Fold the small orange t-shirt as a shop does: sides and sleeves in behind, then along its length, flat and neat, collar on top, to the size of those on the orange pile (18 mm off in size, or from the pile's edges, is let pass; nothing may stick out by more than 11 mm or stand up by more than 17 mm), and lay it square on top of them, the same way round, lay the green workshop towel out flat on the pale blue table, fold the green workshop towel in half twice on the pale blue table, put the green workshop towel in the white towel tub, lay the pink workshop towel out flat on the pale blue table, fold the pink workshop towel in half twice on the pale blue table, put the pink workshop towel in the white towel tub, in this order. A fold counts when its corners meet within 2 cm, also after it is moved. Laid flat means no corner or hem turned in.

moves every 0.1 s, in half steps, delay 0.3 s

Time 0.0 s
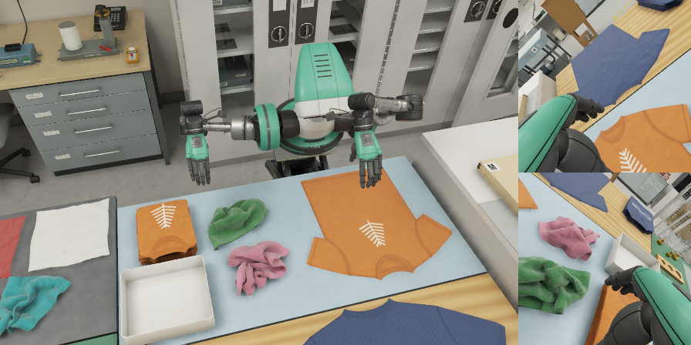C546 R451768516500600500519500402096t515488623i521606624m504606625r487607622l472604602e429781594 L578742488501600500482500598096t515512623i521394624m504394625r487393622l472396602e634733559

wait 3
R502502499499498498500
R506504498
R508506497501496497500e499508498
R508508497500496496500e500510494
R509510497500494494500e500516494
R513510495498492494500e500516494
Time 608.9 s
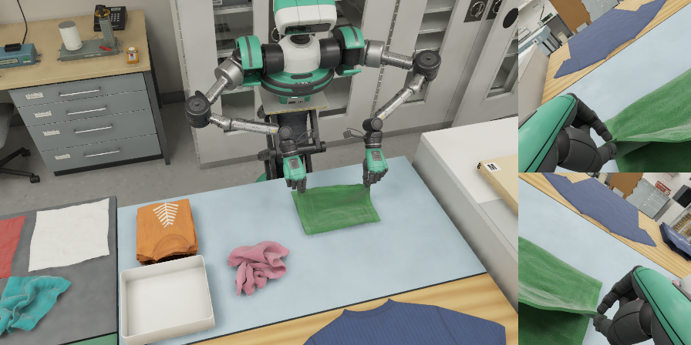C546 R539796519514599492519490402000t516538623i516555624m507545562r490543556l478542551e444740564 L599796526490599488481510598000t516463624i517446624m507455563r490457556l478458551e661722610

R495532532e495508508 L496534529
R494532530e496508506 L496534529
R494532530 L495532527e501508502
R493534528 L494532525
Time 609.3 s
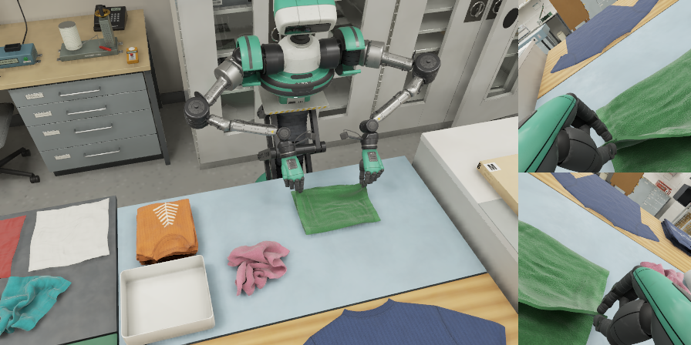C546 R538803525514599493519490402000t516538623i516555624m507545562r490543556l478542551e442743566 L598803532490599488481510598000t516463624i517446624m507455563r490457556l478458551e661726612

R496526523 L495524521
R496522518 L496522518
R497516514 L497516514
R499508509 L499508509
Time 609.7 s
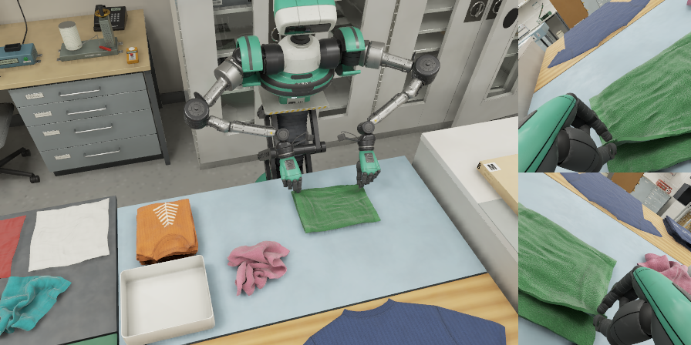C546 R536809530514599493519490402000t516538623i516555624m507545562r490543556l478542551e441745568 L597809537490599487481510598000t516463624i517446624m507455563r490457556l478458551e662728612

hold
hold
hold
R500502500 L500502500502500499500
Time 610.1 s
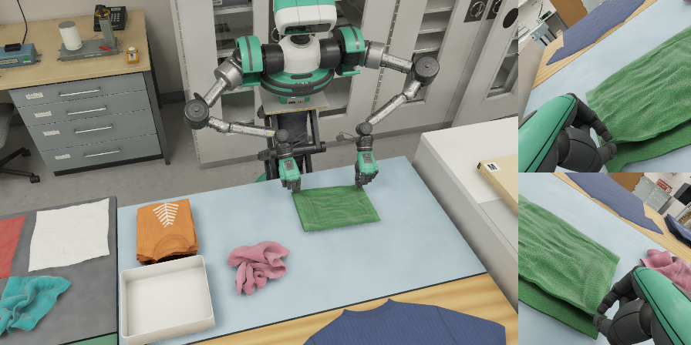C546 R536811532514599493519490402000t516538623i516555624m507545562r490543556l478542551e441747568 L597811539490599488481510598000t516463624i517446624m507455563r490457556l478458551e662729613

R499504503 L499504503
R498506505 L500504504
R498506507 L498506507
R498506507 L498508507
R498508507 L498510507
R498508507 L498508507
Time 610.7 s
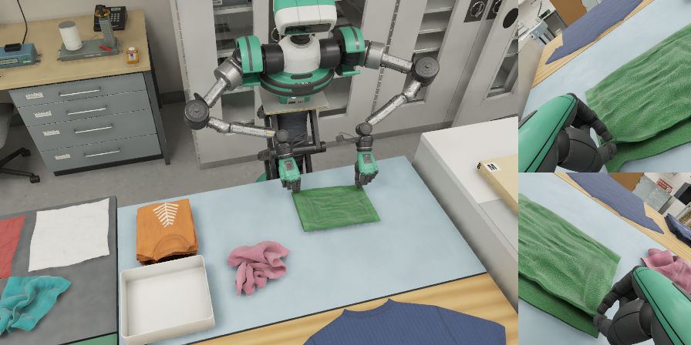C546 R536812533514599493519490402000t516538623i516555624m507545562r490543556l478542551e441747569 L597812539490599488481510598000t516463624i517446624m507455563r490457556l478458551e662729613

R498508507 L498508507
R500506506t502518493 L498506507
R500504504 L500504504
Ri503483493
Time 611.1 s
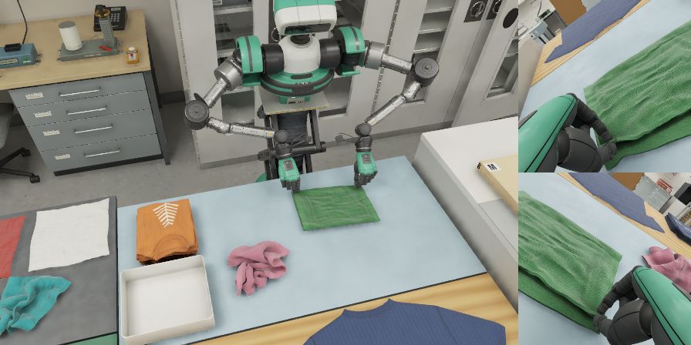C546 R536814534514599493519490402000t516538623i516555624m507545562r490543556l478542551e441748569 L597814541490599488481510598000t516463624i517446624m507455563r490457556l478458551e661730613

hold
L500500500
hold
hold
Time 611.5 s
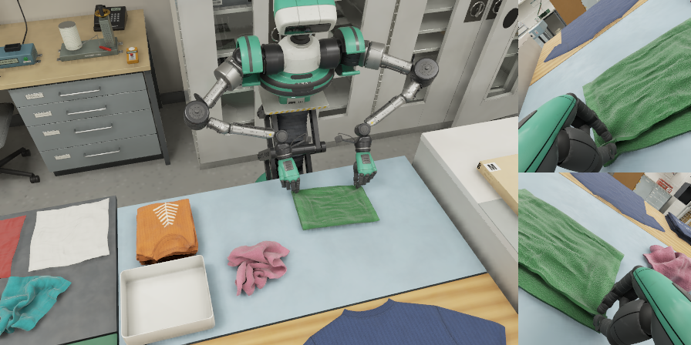C546 R536815535514599493519490402000t516538623i517555624m507545562r490543556l478542551e441748569 L597815541490599488481510598000t516463624i517446624m507455563r490457556l478458551e661731613

R499492498 L501492497
R500482496 L500482496
R502470493500502500500 L502470493
R503464490 L503464490
R503458486 L503456484
R504454482e501474491 L504452482e503476501
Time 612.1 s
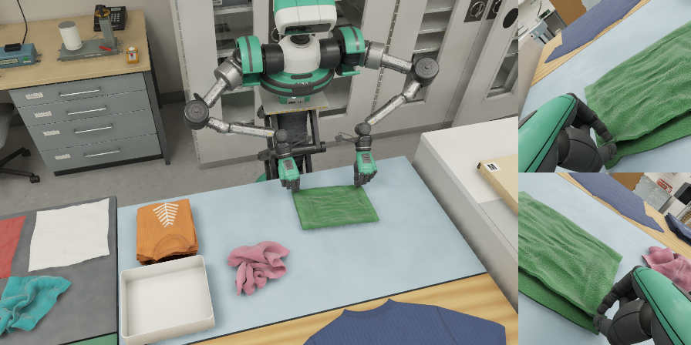C546 R536812534514599493518490402000t516538623i517555624m507545562r490543556l478542551e441747569 L597812541490599488481510598000t516463624i517446624m507455563r490457556l478458551e662730614

R503452480 L503452480500502500500e500474500
R503452480 L503452480
R504456477 L504456477
R505456473 L506456475
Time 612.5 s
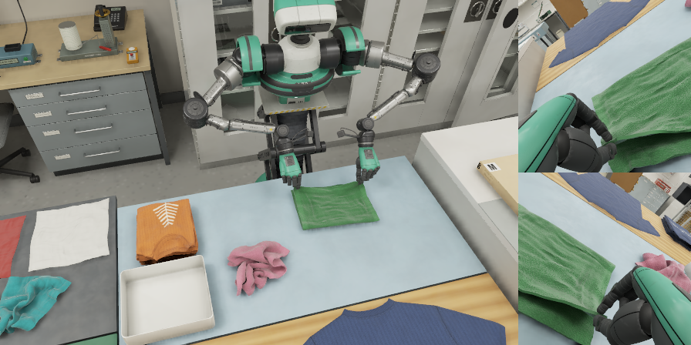C546 R536803531514599493518490402000t516538623i517555624m507545562r490543556l478542551e441743567 L598803537490599488482510598000t516463624i517446624m507455563r490457556l478458551e662725614

R506456470 L506456470
R506456470 L504458471
R505458468 L505456468
R505460468 L506458470
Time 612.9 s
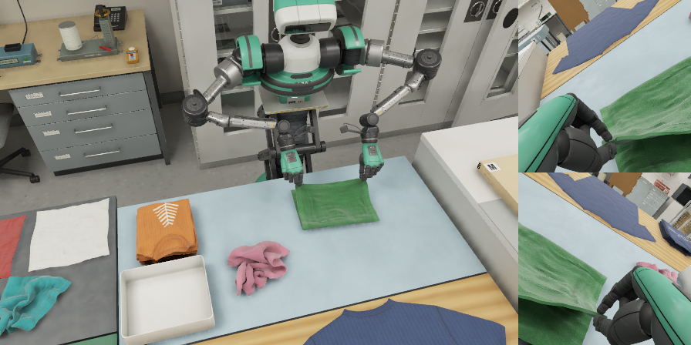C546 R537794525513599493518490402000t516538623i517555624m507545562r490543556l478542551e441740566 L598794532490599488482510598000t516463624i517446624m507455563r490457556l478458551e662722614

R507460468 L505458468
R507462466 L506462470e493480488
R507464466e508480488 L506466470e493480488
R506468470 L505470473
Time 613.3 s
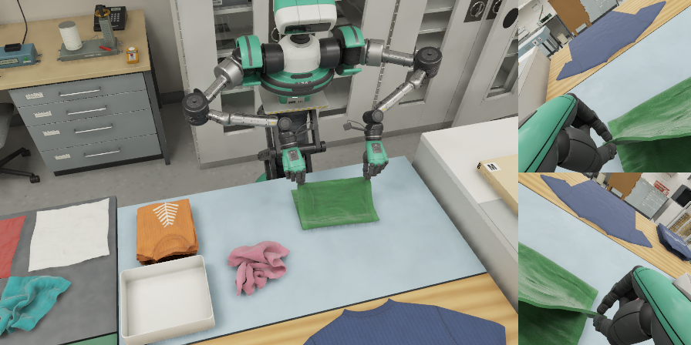C546 R538786519513599493518490402000t516538623i517555624m507545562r490543556l478542551e443737564 L600786526490599489482510598000t516463624i517446624m507455563r490457556l478458551e662719612

R504474477 L504474477
R503484484 L503482484
R501490491
L499496498
